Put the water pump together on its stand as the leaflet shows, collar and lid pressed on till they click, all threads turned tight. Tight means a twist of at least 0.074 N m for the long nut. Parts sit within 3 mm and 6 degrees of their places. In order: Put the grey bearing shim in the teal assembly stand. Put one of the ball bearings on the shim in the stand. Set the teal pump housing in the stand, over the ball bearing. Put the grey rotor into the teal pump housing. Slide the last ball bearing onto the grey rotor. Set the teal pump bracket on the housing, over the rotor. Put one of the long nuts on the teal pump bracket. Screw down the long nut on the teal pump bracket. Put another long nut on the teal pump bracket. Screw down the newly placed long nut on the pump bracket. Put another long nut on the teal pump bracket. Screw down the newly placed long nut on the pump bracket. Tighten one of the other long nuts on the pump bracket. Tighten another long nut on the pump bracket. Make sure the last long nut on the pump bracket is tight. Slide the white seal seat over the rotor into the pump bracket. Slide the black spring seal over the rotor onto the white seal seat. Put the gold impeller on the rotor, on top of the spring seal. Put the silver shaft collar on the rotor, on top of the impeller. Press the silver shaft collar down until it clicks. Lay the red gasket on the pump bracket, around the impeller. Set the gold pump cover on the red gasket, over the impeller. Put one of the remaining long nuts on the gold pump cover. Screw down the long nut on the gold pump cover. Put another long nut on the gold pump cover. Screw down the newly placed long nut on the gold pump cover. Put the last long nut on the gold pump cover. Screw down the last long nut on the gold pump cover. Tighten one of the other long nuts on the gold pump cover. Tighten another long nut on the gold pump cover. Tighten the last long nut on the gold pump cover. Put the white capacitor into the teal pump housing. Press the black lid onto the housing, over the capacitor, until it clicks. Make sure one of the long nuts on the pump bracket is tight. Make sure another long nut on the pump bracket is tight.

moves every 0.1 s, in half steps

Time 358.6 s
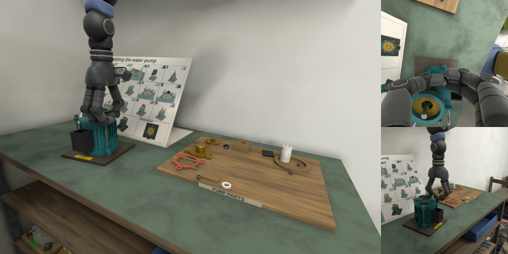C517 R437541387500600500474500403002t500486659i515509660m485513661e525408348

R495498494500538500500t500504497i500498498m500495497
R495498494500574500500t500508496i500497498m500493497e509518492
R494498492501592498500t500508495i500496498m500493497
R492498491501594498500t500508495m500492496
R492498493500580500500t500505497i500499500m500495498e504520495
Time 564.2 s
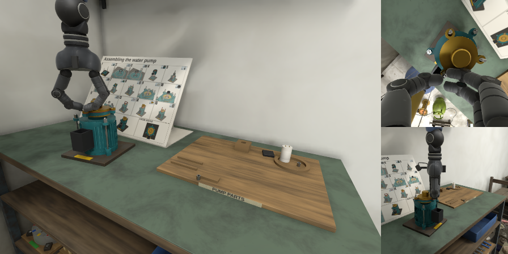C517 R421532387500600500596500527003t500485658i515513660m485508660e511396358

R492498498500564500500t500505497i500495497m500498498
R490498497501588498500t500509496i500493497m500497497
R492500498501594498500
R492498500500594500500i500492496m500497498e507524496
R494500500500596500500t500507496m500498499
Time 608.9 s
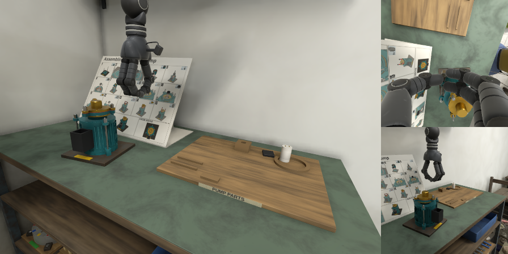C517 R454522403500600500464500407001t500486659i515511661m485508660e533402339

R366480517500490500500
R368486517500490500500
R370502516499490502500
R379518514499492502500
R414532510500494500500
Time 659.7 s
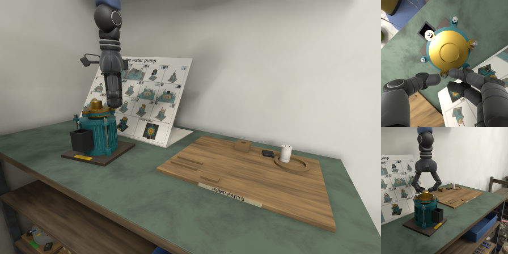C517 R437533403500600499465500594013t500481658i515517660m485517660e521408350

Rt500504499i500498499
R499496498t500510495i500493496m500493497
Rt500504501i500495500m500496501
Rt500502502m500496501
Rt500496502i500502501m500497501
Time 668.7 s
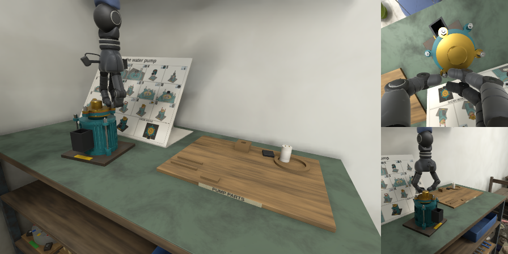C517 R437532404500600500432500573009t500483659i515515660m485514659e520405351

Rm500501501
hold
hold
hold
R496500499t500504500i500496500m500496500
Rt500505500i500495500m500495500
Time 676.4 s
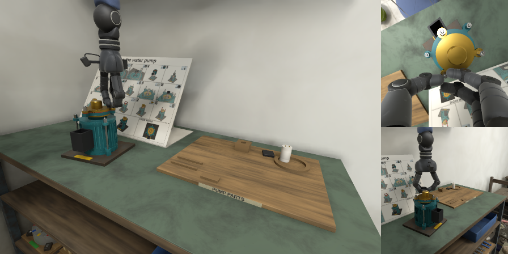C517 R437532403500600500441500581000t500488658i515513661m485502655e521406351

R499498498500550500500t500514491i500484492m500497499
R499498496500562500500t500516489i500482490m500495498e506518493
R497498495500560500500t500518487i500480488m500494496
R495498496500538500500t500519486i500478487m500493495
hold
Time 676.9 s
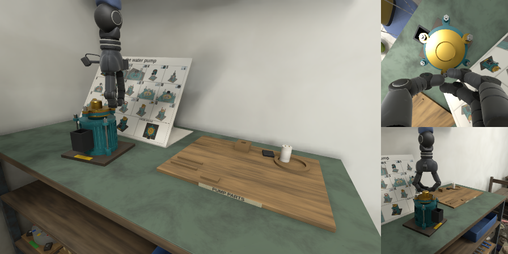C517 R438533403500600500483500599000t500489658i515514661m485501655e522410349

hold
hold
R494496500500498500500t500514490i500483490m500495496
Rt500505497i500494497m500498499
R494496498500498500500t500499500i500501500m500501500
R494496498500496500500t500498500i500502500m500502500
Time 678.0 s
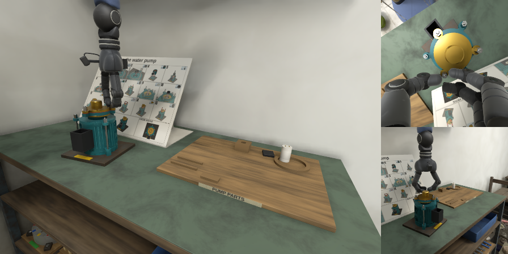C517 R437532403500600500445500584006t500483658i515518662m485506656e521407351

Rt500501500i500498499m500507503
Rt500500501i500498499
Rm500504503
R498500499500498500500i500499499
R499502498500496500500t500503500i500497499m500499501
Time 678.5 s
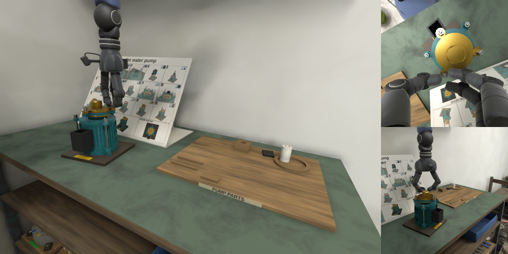C517 R437532404500600499443500582009t500483659i515516661m485514660e521407351

Rt500506500i500494500m500496501
Ri500495500m500495500
Rt500504500i500500499m500495500
Rt500501499i500497498m500499499
Rt500509493i500490494m500494495
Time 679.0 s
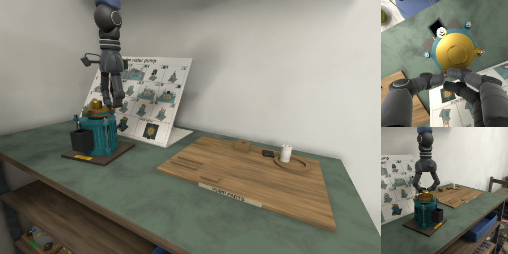C517 R437532403500600499442500582001t500488659i515514661m485509660e521407351

Rt500513490i500485492m500490493
Rt500512491i500486492m500492495
Rt500510494i500487494m500497500
R499496498501520498500t500508495i500488495m500500501
R499498496501548498500e503510497
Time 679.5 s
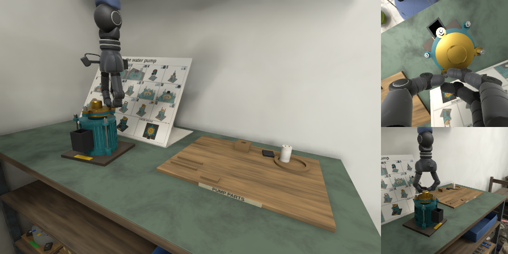C517 R437532403500600500447500585000t500489659i515514661m485502656e521407350

R499498496500562500500
R497498495500562500500t500509494i500487494
R497498495500542500500t500511493i500487493m500498499
Rt500513492i500485492m500496498
Rt500513491i500485491
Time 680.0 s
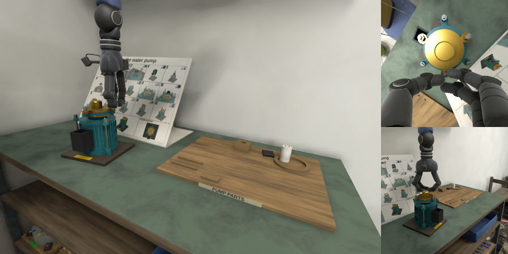C517 R438533402500600499486501599000t500489658i515514661m485502656e522410349

Rt500512492
Rt500515490i500482490m500495497
Rt500517487i500480488m500493495
Rt500515489i500482490m500494496
R494498498502498501500t500507496i500492496m500498498
R494498498502496501500t500499500i500500501m500501500
R494496498500496500500t500498500i500502500m500502500
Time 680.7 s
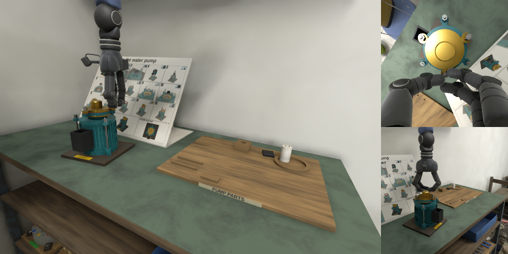C517 R438532403500600500484500599000t500489659i515515662m485502656e522410349

R494494498500492500500t500496500i500503500m500504500
R496494501500464500500t500496499i500504499m500505500e497490503
R497496503500428500500t500496500
R496496505500432500500t500498500i500499499m500507501e491482508
R498498501500466500500m500507503
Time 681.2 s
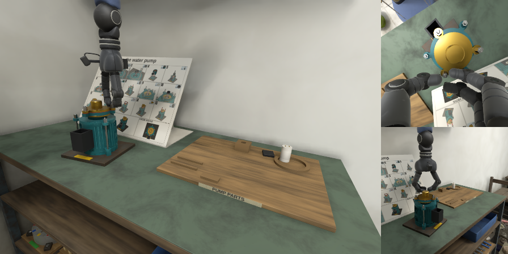C517 R437532404500600500446500584007t500484658i515518661m485509657e521407351

Ri500497499m500506503
hold
Rt500499500m500503501
R497496497t500498500i500502500m500504501
R492496498
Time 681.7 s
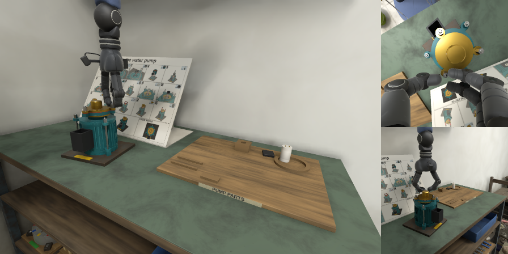C517 R437532403500600500445500583011t500482658i515516660m485516660e521406351

R491484495500484500500
R490466493500460500500
R487462488500434500500
R484474485500412500500e494464507
R482484484500402500500e489466507
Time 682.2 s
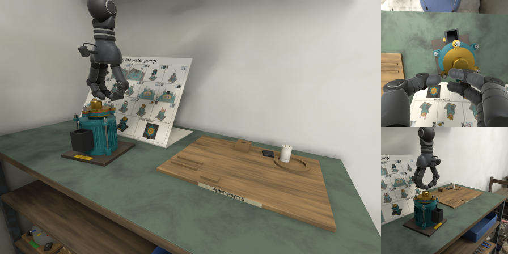C517 R434526401500600500409500541013t500482658i515518660m485517660e520400351

R483486487500400500500e489470507
R484488483500398500500e490478505
R484484485500398500500e488470507
R482490482500400500500e485474508
R482486484500400500500e488472507
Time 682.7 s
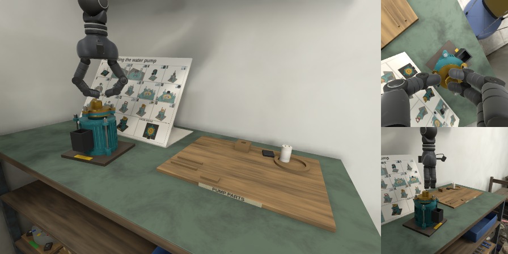C517 R430523397500600500414500449013t500482658i515518660m485517660e517391354

R484486485500400500500e490472505
R482494482500400500500e490478505
R484498483500398500500e488480507
R482502484500398500500e483482509
R482504484500400500500e485482508
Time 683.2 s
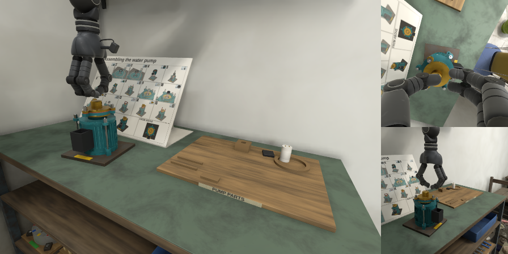C517 R426523393500600500492500400013t500482658i515518660m485517660e512384356

R482506484500400500500e485484508
R484504483500400500500e481482509
R482504482500400500500e478480510
R482504482500398500500
R484504485500400500500
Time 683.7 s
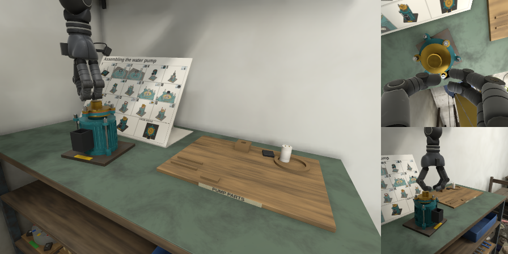C517 R422525389500600500576500435013t500482658i515518660m485517660e506378359

R485508487500416500500e496510505
R489508488500436500500e508530500
R494504492500464500500e509526498
R497498497500488500500
R496498499
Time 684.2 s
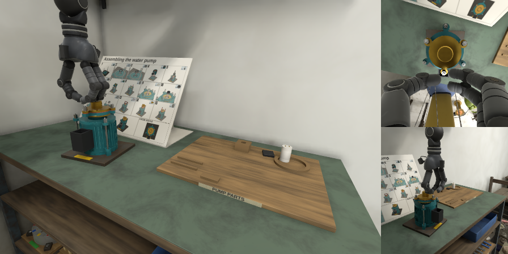C517 R420526387500600500596500470013t500482658i515518660m485517660e506381360

hold
hold
hold
R496512493500494500500
R493524489500488500500
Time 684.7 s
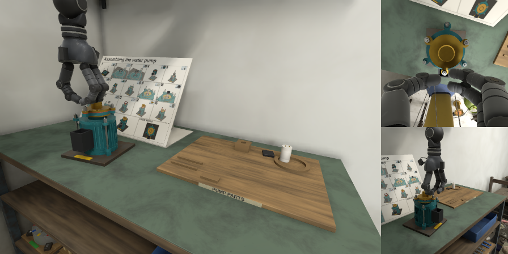C517 R420528387500600500596500473013t500482658i515518660m485517660e505382360

R494526492
R495520496
R497510497
hold
hold
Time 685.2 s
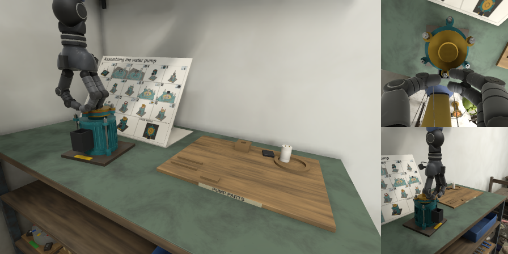C517 R419532386500600500597500475013t500482658i515518660m485517660e504385361

R496498499
hold
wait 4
R498498499500502500500t500502500i500499500m500499500
Rt500505498i500496498m500496499
R496498499500502500500t500505500i500495500m500495500
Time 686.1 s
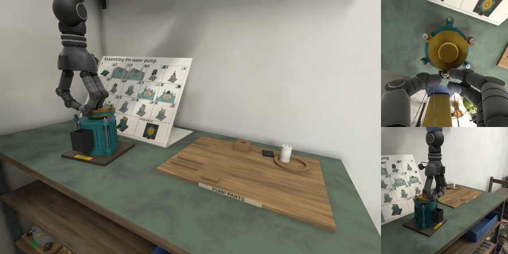C517 R419533386499600500597500474010t500484658i515516660m485516660e504385361

R497498497t500504501
Ri500496501m500496501
Rt500503500i500501500m500495500
Rt500499500m500495500
Rt500503497i500495497m500497498
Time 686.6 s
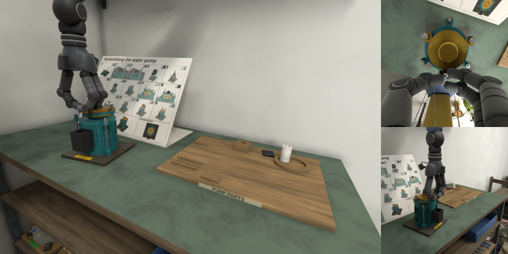C517 R419532386499600500597501474001t500488659i515514661m485510660e504385361

R498498499t500510494i500489495m500494496
R498498499500504500500t500511493i500488495m500494495
R496498499501522498500t500510494i500489495m500496497
R496498501501542498500t500510493i500487494m500497498
R496498501500552500500t500510494m500498500e512516495
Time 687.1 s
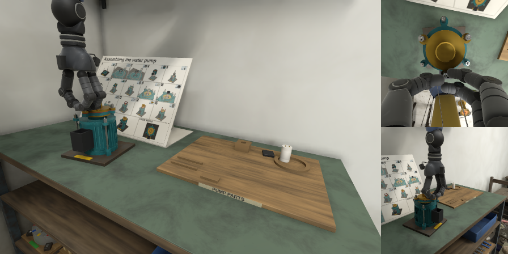C517 R419532386500600500591500459000t500489658i515514661m485503656e505387361

R496498501500554500500
R496498501500554500500t500512492i500486493m500497499
R496500501500550500500t500514490i500484491m500495497
R498500499500530500500t500516489i500482490m500494496
Rt500513491i500486492m500496497
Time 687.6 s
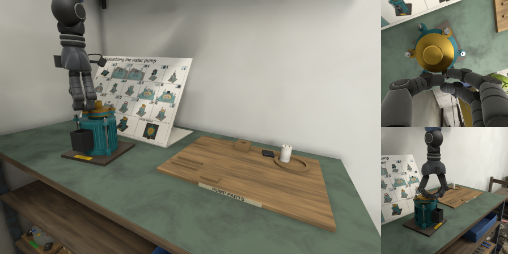C517 R418532387500600500565500424000t500489658i515514661m485501656e506391361

R499500498500498500500t500505497i500495498m500499499
R499498498t500499500i500501500m500501500
R499496498500496500500t500498500i500502500m500503500
R499496498500492500500t500496500i500504500m500504500
R499496498500478500500t500496500i500504500m500504500e500488500
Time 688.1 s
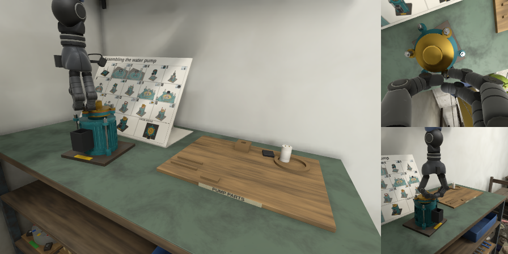C517 R418532387500600500567500426001t500486658i515516661m485504656e506391361

R499496498500466500500i500501500
R497496497500474500500i500498500m500507502
Rm500507503
Ri500498499m500506503
Rm500504502
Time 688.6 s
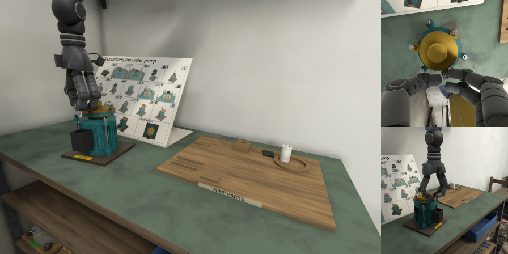C517 R418532387500600499579500438008t500484658i515516661m485512659e506388361

R499498498500494500500
R501498496500460500500
R503496497502424501500m500501501
R503496497502406501500e494470500
R505496497501404498500
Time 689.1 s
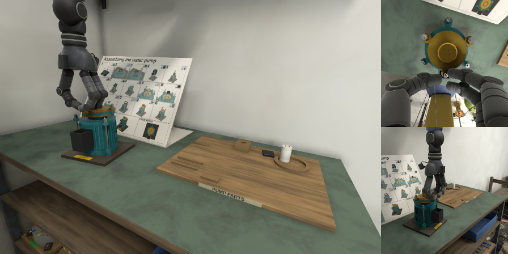C517 R419532386499600500598501481009t500484658i515515660m485515660e504384361

R503496497500428500500
R499496498500468500500
R499498498
hold
hold
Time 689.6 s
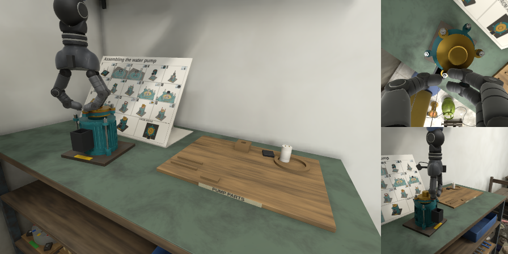C517 R420532386500600500599500513009t500483658i515515660m485515660e503382362

R496498499500496500500
R496502499500488500500t500501500i500499500m500499500e507516498
R499502498500488500500t500505500i500495500m500495500
R499500498500494500500
Rt500504500i500501500m500495500
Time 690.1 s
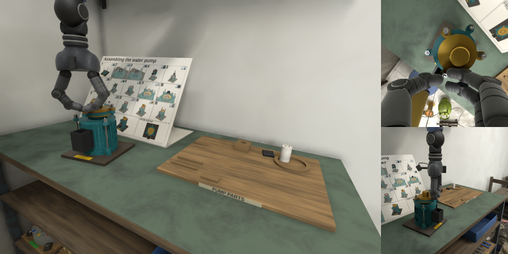C517 R420533386500600500598500520004t500486659i515513660m485512660e504383361

Rt500499500i500499500m500500499
Rt500507495i500492496m500494496
Rt500514490i500485492m500489493
Rt500515490m500489494
Rt500514491i500485492m500493497
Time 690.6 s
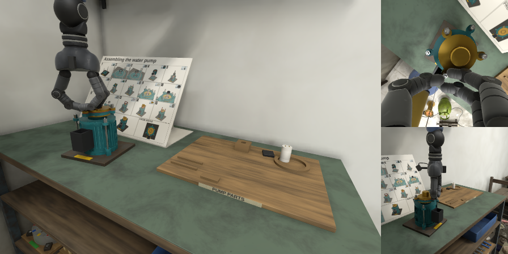C517 R420533386500600500598500520000t500488658i515514661m485502655e504383361

R496498499500516500500t500515490i500483491
R496498499500542500500m500495498
R494498498500558500500t500516489i500482490
R494498498500564500500t500518488i500480489m500493496
R494498500500564500500t500520486i500478487m500492495
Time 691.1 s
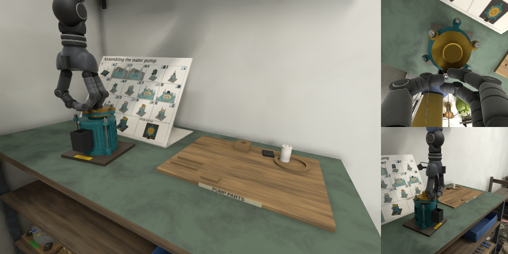C517 R419532386499600500598501482000t500489659i515514661m485501656e506387361

R496498501500564500500
R496498499500546500500t500521485i500477486m500491494
Rt500520486i500478488
Rt500510494i500488495m500496498
Rt500499500i500499500m500501500
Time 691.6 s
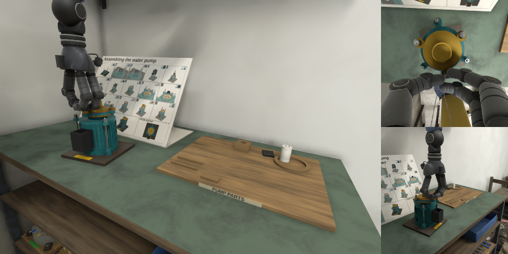C517 R419532387499600500587501451000t500489659i515514662m485500656e507390360

R499498498500496500500t500498500i500502500m500502500
R499496498500494500500t500497500i500504500m500503500
R499496498500484500500t500496500i500505500m500504500
R499496498500470500500t500496499i500503499m500510501
R499496498500472500500i500499499m500510502e493488502
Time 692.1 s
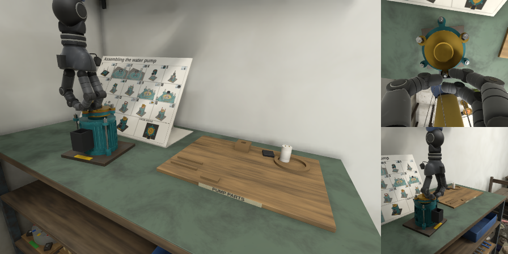C517 R419532386499600500593501463005t500484659i515518661m485506657e507389360

R499498498501486498500t500499500m500508503
Ri500498499m500505502
R496498499500500500500i500498499
R498496499
R498498499500516500500m500501501
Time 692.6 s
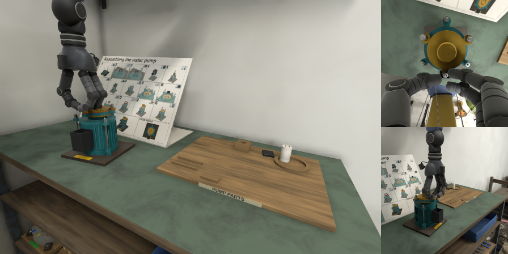C517 R419532386500600500595500469009t500483659i515515660m485514659e506388361

R496498501500540500500t500502500m500500501
R494500500500540500500t500506499i500495500m500496500
Rm500495500
R497498497500504500500t500505500i500495500m500495500
Rt500499500i500500499m500495500
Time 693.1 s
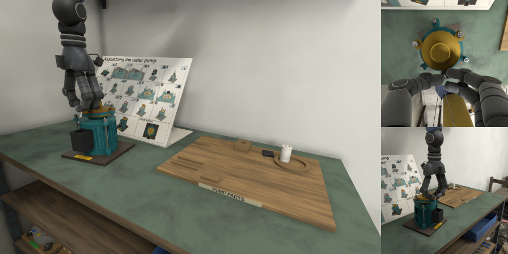C517 R419532387499600500585500448002t500487659i515513661m485510660e507390360

Rt500503497i500495497m500497498
Rt500511492i500489494m500492495
Rt500517488i500484491m500489492
Rt500514490i500486492m500493495
R496498499500516500500t500516489i500483491m500495497
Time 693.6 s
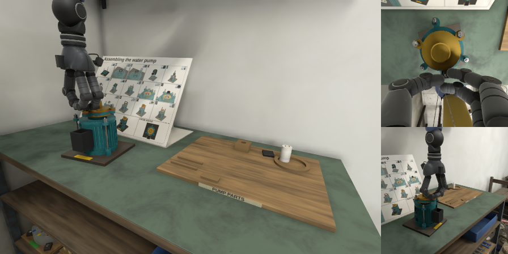C517 R419532387499600500586500448000t500488658i515514661m485502655e507390360

R496498501500538500500t500517488i500482490m500495497
R496498501500552500500t500518488i500481490m500494497
R496498501501556498500t500519486i500479488m500493496e507514498
R496498501501558498500t500520485i500478487m500492495
R496498501500558500500t500521485i500477487m500491495
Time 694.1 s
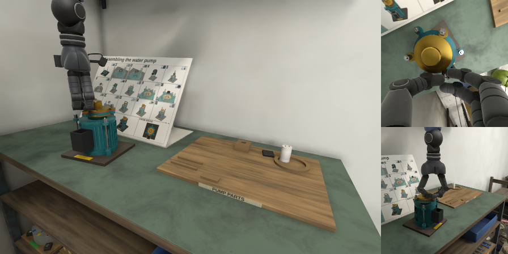C517 R418532387500600500554500416000t500489659i515514661m485501656e507394360

R496498499500542500500
Rt500520486i500478488m500492495
Rt500510494i500489495m500496498
R497500497502496501500t500500499i500500499m500501500
R497498497t500498500i500502500m500502500
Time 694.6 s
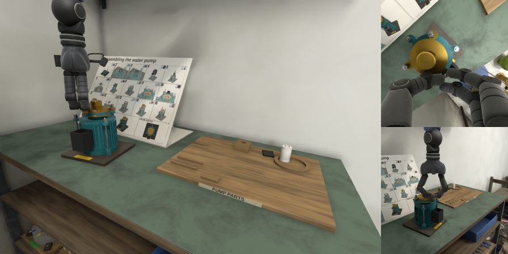C517 R418532388500600500538500407000t500489659i515514662m485500656e508396360

R499496498500494500500t500497500i500503500m500503500
R499496496500470500500t500496500i500505500m500504500e496488501
R500496494500434500500t500496499i500503499m500510501
R502496494500410500500i500499499m500510502
R502496494500404500500t500499500m500508503e493474502
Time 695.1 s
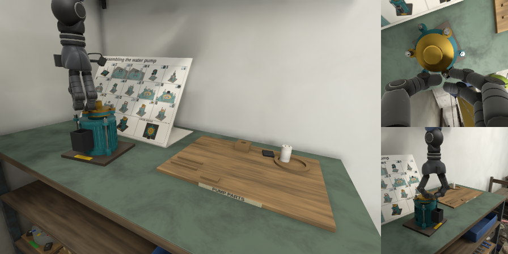C517 R418532387500600500573500432008t500483658i515518661m485510657e507392360

R504498495500404500500m500505502
R504498495500404500500
R506498495500410500500i500499500m500502501e498476499
R501496498500444500500
R499496498500480500500
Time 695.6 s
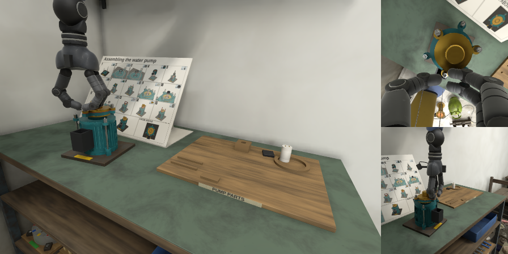C517 R420532386500600500600500504009t500483659i515515660m485515660e505385361

hold
hold
R496500499500526500500
R494504500500548500500t500505500i500495500m500496500
R496502499500536500500m500495500
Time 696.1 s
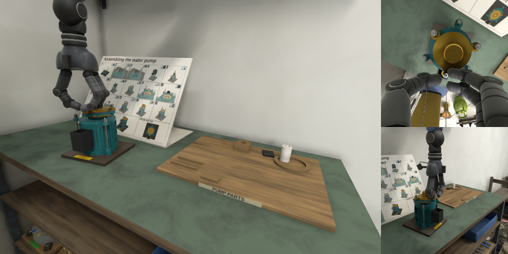C517 R419532386499600500599501488007t500484659i515514661m485514660e506387361

Rt500505500i500499500m500495500
Rt500499500i500501499m500495500
R496498499t500503498i500496498m500498499
Rt500511492i500488494m500493495
Rt500517488i500483491m500488492
